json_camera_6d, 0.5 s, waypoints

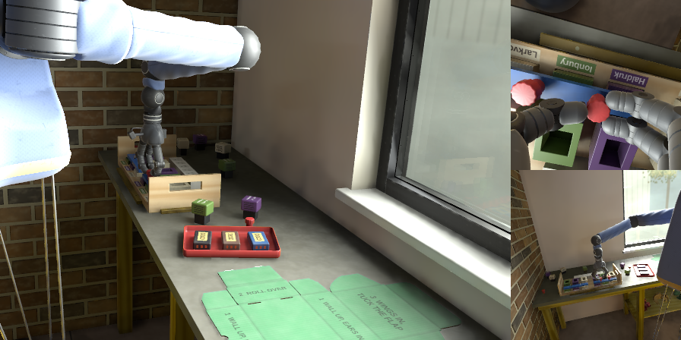R -354 12 1960, -7 96 28, -55 -27 79, 17, tips 0 -20 158, 15 20 160, -15 18 160. Base. Camera 1518, 6 -96 -28
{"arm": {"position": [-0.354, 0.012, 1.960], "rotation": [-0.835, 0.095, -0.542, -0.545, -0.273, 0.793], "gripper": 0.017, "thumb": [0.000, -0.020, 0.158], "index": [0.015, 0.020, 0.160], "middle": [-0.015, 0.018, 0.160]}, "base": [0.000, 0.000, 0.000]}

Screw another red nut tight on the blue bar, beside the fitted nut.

{"arm": {"position": [-0.355, 0.012, 1.959], "rotation": [-0.974, -0.130, 0.187, 0.215, -0.262, 0.941], "gripper": 0.002, "thumb": [0.000, -0.012, 0.154], "index": [0.015, 0.011, 0.156], "middle": [-0.015, 0.012, 0.157]}, "base": [0.000, 0.000, -0.001]}
